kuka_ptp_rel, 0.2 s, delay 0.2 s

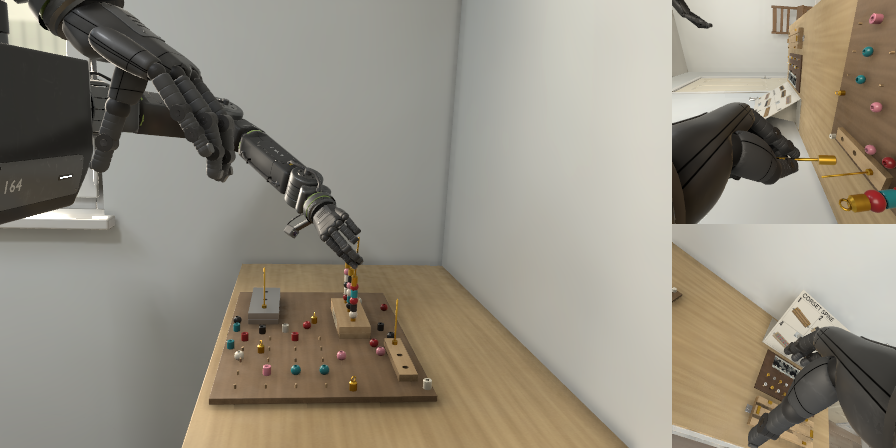R joints 140 81 -116 128 -96 79 -133, 434 -308 378, 0 0 -100, 100 0 0, 81, tips 13 -10 103, 18 89 104, 3 90 105, -11 90 102, -24 88 86. L joints 87 63 -112 101 -12 11 38, 570 198 170, 72 -16 -67, 4 98 -20, 0, tips 12 -33 104, 20 -43 106, 5 -46 104, -8 -34 53, -18 -33 48. Torso joints 812. Base. Camera 608 -711 416, -8 98 -20, 100 9 3

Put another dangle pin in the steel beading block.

L: PTP_REL {A1 1.81, A2 8.35, A3 -1.78, A4 3.99, A5 -4.80, A6 4.95, A7 0.43}
